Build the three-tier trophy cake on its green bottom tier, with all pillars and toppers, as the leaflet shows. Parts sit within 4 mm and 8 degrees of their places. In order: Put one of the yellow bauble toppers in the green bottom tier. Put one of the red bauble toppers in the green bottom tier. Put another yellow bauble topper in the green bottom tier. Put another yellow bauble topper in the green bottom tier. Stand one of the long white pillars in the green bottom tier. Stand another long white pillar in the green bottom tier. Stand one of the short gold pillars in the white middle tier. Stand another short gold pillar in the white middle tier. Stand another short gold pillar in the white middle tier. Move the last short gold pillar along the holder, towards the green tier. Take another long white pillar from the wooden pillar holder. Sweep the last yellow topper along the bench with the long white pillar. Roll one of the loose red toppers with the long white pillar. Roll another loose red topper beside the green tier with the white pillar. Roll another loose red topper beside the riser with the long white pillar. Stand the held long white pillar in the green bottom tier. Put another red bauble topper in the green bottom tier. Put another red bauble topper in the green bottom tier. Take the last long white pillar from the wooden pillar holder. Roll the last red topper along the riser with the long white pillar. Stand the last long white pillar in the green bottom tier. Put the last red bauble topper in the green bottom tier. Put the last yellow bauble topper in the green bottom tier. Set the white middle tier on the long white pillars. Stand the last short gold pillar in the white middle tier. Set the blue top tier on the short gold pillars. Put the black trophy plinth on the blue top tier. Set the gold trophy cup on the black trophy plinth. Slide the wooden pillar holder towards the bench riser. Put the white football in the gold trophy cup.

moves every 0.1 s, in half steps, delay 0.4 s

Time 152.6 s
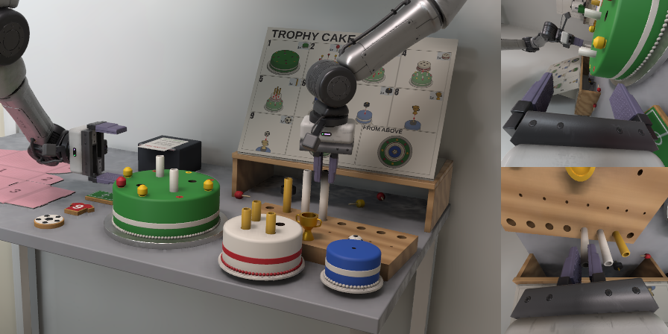C515 R539584553502599512402500520014e597485565 L438586586592500461500600500094e387523552

hold
hold
hold
hold
R500498500e505508503 Le491512487
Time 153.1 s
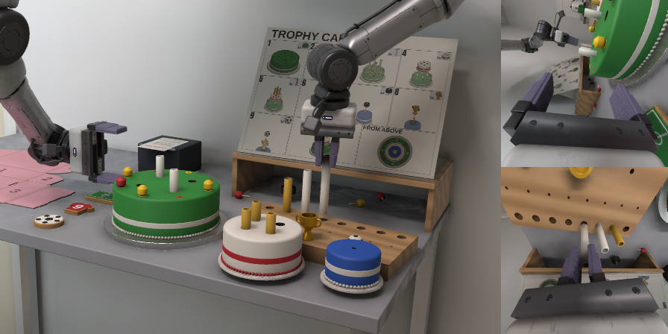C515 R539578553502599512402500520014e600482566 L438586586592500461500600500094e387523552

Re509514504 L500498500e485522475
Re511518505 Le481528469
Re510516502 Le483526474
R500502500e509516504 L500502500e486526478
Re507514503 Le488522483
hold
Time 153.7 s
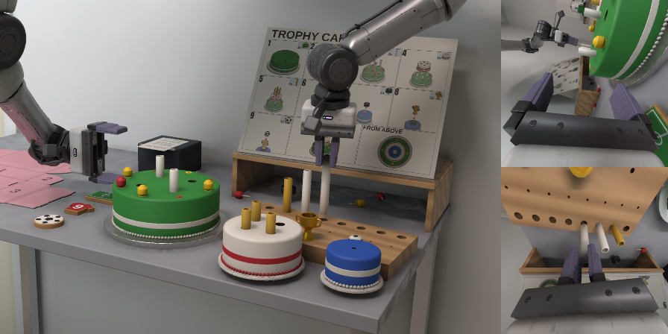C515 R539578554502599512402500520014e601483567 L438586586592500461500600500094e385526549

hold
hold
hold
hold
R504500500507482494500
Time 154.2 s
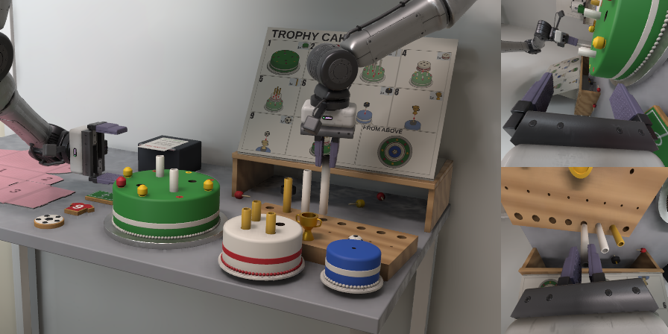C515 R539578553502599512402500520014e603487568 L438586585592500461500600500094e382531544

R506500501513460491500
R509500500519438487500
R511498501524422482500e496510503
R513498500526416477500e496514505
R515498501526416473500
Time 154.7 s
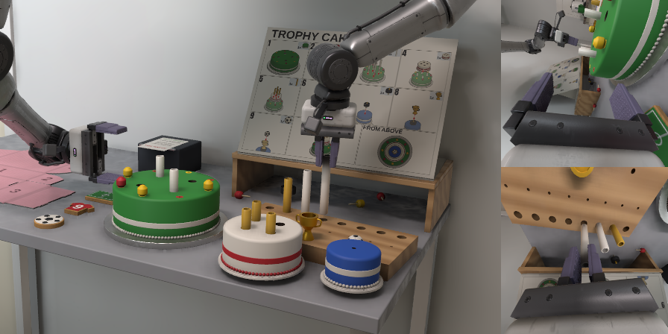C515 R539578554503599514401501516014e603487568 L438586586592500461500600500094e382531544

R519498498526416468500
R524498496527418462500
R529498494528422456500
R533496491528426451500
R536496490529428447500
